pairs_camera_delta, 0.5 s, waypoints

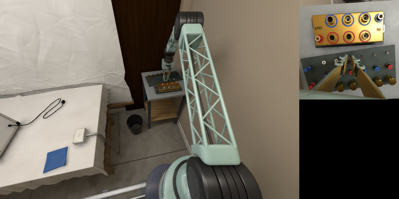R 187 -236 1267, 0 64 77, -100 0 0, 14. Camera 859, 0 -64 -77

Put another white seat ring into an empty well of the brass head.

position x=+2 y=-10 z=-31 grip=-4
